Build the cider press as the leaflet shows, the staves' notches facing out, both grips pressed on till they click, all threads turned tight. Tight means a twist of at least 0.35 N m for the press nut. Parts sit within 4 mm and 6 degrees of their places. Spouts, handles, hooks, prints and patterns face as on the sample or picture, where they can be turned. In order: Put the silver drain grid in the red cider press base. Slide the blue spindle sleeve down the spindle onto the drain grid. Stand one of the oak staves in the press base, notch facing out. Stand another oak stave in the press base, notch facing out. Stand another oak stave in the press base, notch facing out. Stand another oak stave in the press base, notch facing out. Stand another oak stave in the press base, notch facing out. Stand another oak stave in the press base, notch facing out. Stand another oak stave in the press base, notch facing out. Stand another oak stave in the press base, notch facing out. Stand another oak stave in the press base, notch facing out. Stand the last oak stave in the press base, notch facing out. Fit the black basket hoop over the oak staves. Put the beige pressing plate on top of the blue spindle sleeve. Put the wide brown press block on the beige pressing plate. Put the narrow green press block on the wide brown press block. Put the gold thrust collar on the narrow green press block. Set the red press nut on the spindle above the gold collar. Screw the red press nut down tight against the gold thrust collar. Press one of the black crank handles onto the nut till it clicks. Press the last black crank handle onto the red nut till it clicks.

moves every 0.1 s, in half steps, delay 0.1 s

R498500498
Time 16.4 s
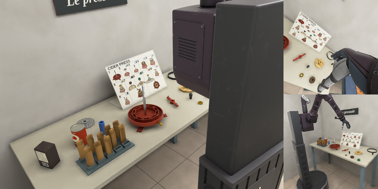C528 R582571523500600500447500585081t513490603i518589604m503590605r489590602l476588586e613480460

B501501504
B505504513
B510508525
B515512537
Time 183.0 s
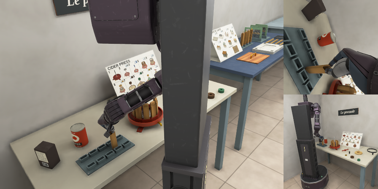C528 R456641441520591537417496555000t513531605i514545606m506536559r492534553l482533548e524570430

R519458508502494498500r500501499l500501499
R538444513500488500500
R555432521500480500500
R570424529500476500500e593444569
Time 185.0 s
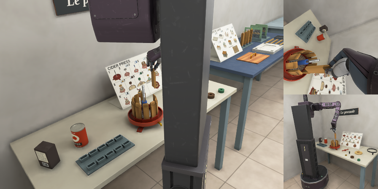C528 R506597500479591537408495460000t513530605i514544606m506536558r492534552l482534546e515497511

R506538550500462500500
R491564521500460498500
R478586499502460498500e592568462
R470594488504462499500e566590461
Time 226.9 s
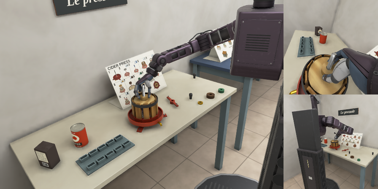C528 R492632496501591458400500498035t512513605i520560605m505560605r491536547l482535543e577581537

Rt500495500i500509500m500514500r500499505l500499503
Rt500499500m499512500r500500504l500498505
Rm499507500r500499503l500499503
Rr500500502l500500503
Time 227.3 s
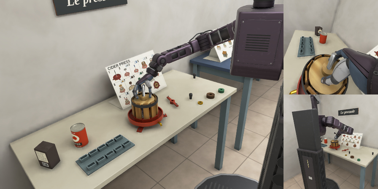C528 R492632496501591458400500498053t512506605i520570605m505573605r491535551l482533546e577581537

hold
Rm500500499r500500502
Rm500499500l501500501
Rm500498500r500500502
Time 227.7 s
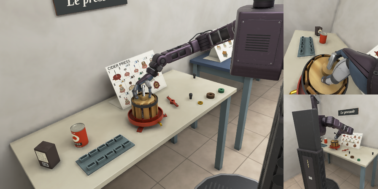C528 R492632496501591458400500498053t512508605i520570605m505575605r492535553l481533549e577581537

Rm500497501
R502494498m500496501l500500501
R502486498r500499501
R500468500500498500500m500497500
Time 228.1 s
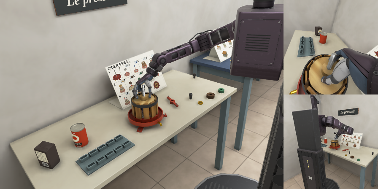C528 R492632496501591458400500498051t512508605i520570605m505572605r492535555l482533550e577581537

R500448500t500498500i500502500m500501500
R504426501502494500500t500494500i500506500m500505500
R509412505504492499500
R524416511506488501500m500504500e514450528
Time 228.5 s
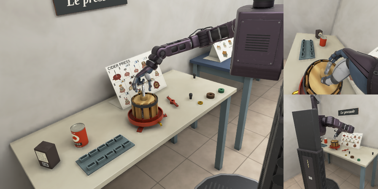C528 R492621497502591459400500496057t512505605i520574605m505574606r492534556l482533550e577577539

R543436521508484501500
R567462532510478501500
R586486540512476500500
R600504544512476502500
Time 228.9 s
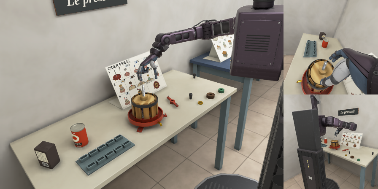C528 R502609502505593465401500484062t512502605i520576605m505576606r492534556l482533550e583568545

R604510543512474502500
R605510545512474502500
R605510545515474504500
R605510545515474504500
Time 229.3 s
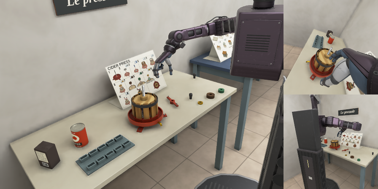C528 R523611512508596474406499467062t512502605i520576605m505576606r492534556l482533550e602566551

R607512547513474504500
R605512545513474504500
R605512547513474506500
R600518544511476507500
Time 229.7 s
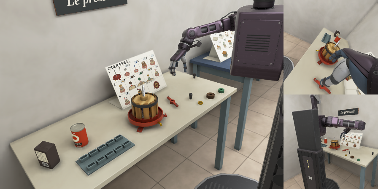C528 R544614522508599485413499451062t512502605i520576605m505576606r492534556l482533550e622561552

R596530540511478505500
R589546537509482505500
R583562534508484503500
R576574529506488503500
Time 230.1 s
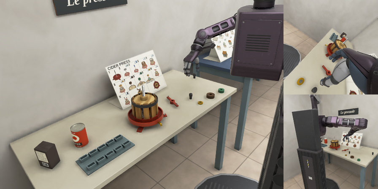C528 R563621531505600492421499439062t512502605i520576605m505576606r492534556l482533550e638555549

R572582527506488503500
R572586527506490503500
R572586527506490503500
R570584525506490503500
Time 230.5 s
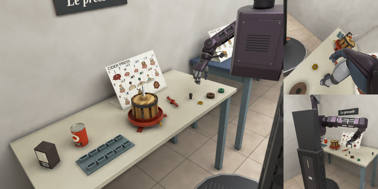C528 R578637537503600496425500433062t512502605i520576605m505576606r492534556l482533550e643553547

R565580522506490503500
R553566518504492503500
R538552513504494501500
R519532508502496502500
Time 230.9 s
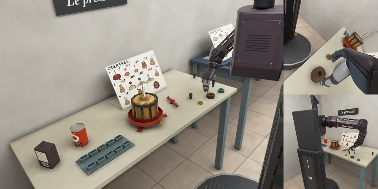C528 R590652542500600499429500429062t512502605i520576605m505576606r492534556l482533550e643557546

R508518503
hold
R498502498
hold
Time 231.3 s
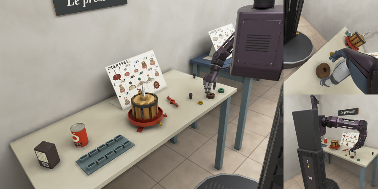C528 R592656543500600500430500428062t512502605i520576605m505576606r492534556l482533550e643559546

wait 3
R498506496
R496516497
R498526496
R498530498t501504500i500495500m500495500e480518505
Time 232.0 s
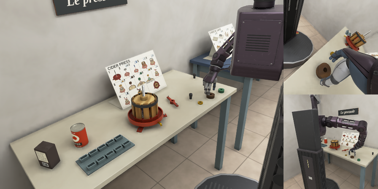C528 R592657542500600500430500428062t512502605i520576605m505576606r492534556l482533550e642560547

R498526498e484516502
R498518500t500504500i500495500m500495500
Rt500504500i500495500m500495500
R500502498t500504500i500495500m500495500
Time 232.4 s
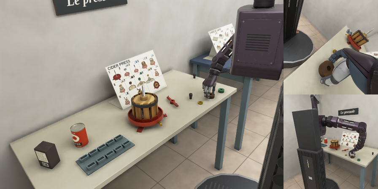C528 R591663542500600500430500428054t513505605i520572605m505572606r492534556l482533550e639564547

Rt500504500i500495500m500495500
Rt500504500i500495500m500495500
Rt500504500i500495500m500494500
Rt500499500i500495500m500494500
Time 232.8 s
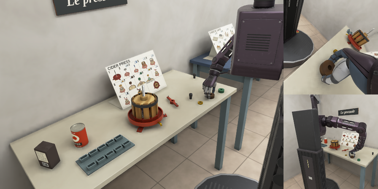C528 R591663542500600500430500428044t513509605i520566605m505566606r492534556l482533550e639564547

Rt500503500i500499500m500499499
Rt500510499i500498499m500498498r500500499l501500499
Rt501517498i499496499m500496498r500500497l501500498
Rt501517498i499494499m500494498
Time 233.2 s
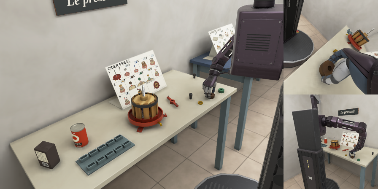C528 R591663542500600500430500428042t512509605i520564605m505564605r492534555l482533550e639564547

Ri499492499m500491498l500500498
R498496498t501515498i499491499m500490498r500500498l500500498
R494488497r500500498
R485472494m500491498r500500498l500500498
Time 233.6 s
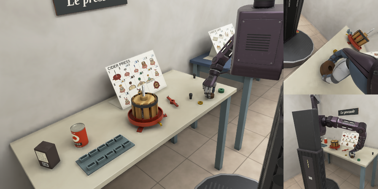C528 R591663542500600500430500428039t513512605i520563605m505564605r492534552l482533547e639564547

R474454487500502500500
R460438483500504500500i499493499r500500498l500501498
R447424477500506500500
R436416472500506500500
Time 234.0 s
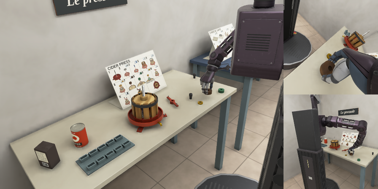C528 R585653540500600500429500429039t513512605i520563605m505563605r492533550l482534545e641560547

R432412470500506500500r500501498l500501498
R432412470500506500500
R434414470500506500500
R433414468498506500500
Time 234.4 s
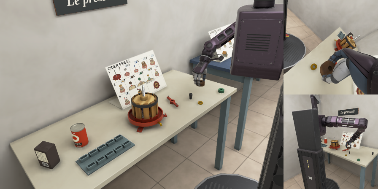C528 R572635534500600501426500432039t513512605i520563605m505563605r492534548l482535543e642555547

R431416468498508500500r500501499
R427422467498510500500
R423432465500512500500
R416448460500518500500
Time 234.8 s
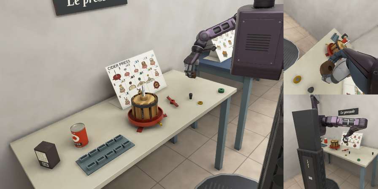C528 R558619528500600500423500437039t513512605i520563605m505563605r492535547l482535543e638554549

R408464457500524500500e426522518
R401476454498528500500e415522517
R399482452498530500500
R397484451500532500500
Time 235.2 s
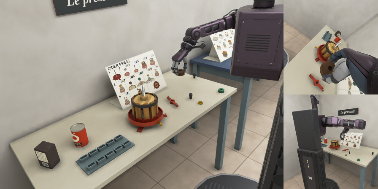C528 R540612520500600500414500450039t513512605i520563605m505563605r492535547l482535543e624559552

R397484451500532500500
R397482453500530500500
R399484452500530502500
R399484450500532502500
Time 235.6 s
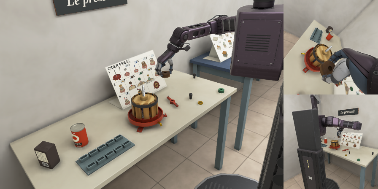C528 R519609510501600500405501469039t513512605i520563605m505563605r492535547l482535543e602564551

R401484450500532500500
R407488453500528500500
R416498454500526502500
R437508462500520502500e435508462
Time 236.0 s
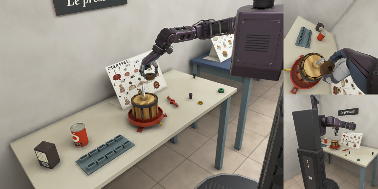C528 R500607501500600500401500489039t513512605i520563605m505563605r492535547l482535543e579568544

R460518471500514500500
R481520480500508500500
R495516489
hold
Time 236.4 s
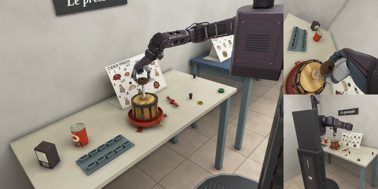C528 R492610495500600500400500498039t513512605i520563605m505563605r492535547l482535543e569569537

R502502498
Rt500516497m500492498r499501500
hold
hold
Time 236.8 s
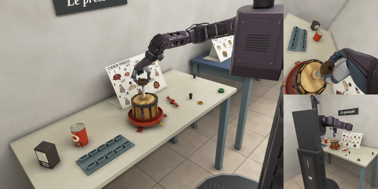C528 R492611495500600500400500498039t513512605i520563605m505563605r491536547l482535543e569570537

R501502496
R501508496
R501514496
R501520496
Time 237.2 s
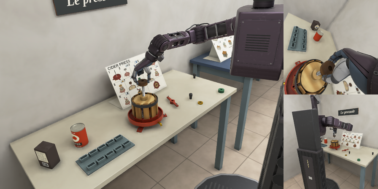C528 R492612495500600500400500498039t512512604i520563605m505563605r491536547l482535543e569571537

R501536496
R501550496
R500558498
R500556498
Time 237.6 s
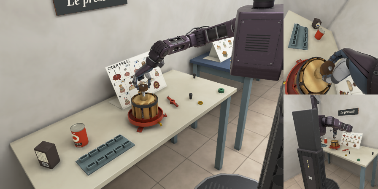C528 R492620495500600500400500498039t512512604i520563605m505563605r491536547l482535543e570574536

R500540498
R500522498t500512498i500494499m500494499
Rt500504500i500498500m500498500
Rt500499500i500501500m500501500
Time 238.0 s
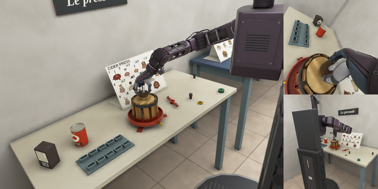C528 R492627495500600500400500498039t512512604i520563605m505564605r491536547l482535543e571579534

Rt500497500i499504500m500503500
Rt500495500i500505500m500505500
Rt500491500i500511500m500511500r500500501l500499503
Rt501494500i500509500m500508500r500498505
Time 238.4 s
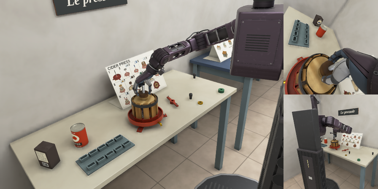C528 R492627495500600500400500498048t512508604i520567605m505568606r491536547l482535543e571579534

Rt501498500i500506500r500499504l501498505
Ri500501500l500500503
Rt500501500r501498503l500500502
Rr501498503l500500501
Rl501500501
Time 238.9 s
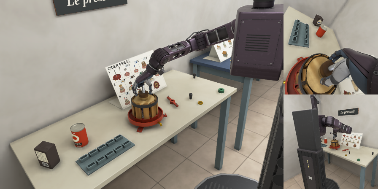C528 R492627495500600500400500498058t513504604i520575606m505574606r491534552l481534548e571579534

Rr500501502l501499502
hold
R502496498
R502490500
R507478507500502500500
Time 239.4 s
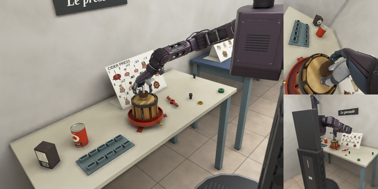C528 R492627495500600500400500498058t513504604i520574606m505574606r492534555l482533550e571579534

R517468520500506500500
R531460538500512498500t500502500m500499500e528472531
R544458561499518496500t500507500i500498500m500497499r500500499l500500499e543464541
R556462574499524494500t500502500i500501500m500499500r499500500l500500501
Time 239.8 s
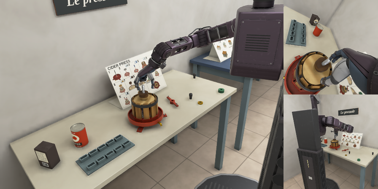C528 R496620501501600500400501504057t513505604i520574606m505574606r492534555l482533550e574576538

R566470578499528494500t500507500i500497500m500496500r500500499l500500499
R576484573499530496500t499500500i500497500m500498500r500500501l500500501
R585502564499534496500t500505500i500498500l501500500
R592518555500536498500t500498500i500499500l500500501
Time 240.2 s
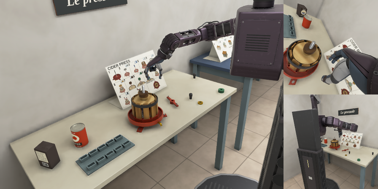C528 R510615517503600498403504524049t512510605i520572606m505571605r492534555l482533550e588571546

R597528548500540498500i500499500
R600534544500542498500
R602538543500542498500
R602538543500540500500
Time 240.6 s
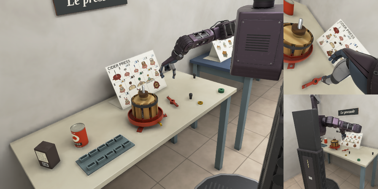C528 R530621527503600497413505549050t513508605i520571606m505571605r492534556l482533550e606571550

R600536544500542500500e585478501
R600536544500542500500
R600538544502542498500
R600538542502540498500
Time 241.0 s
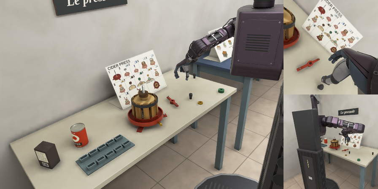C528 R550629536502600496431504572050t513508605i520571606m505571605r492534556l482533550e623568550

R600536542500538498500
R602538539500534500500
R604540537502530500500
R605542531502524500500
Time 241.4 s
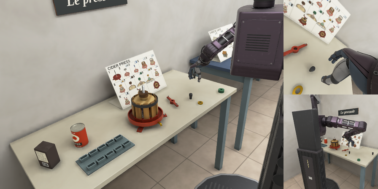C528 R570637545501600496451504587050t513508605i520571606m505571605r492534556l482533550e637562548

R604542527504520499500
R606542527504516499500
R606542525504514499500
R602544525502514500500
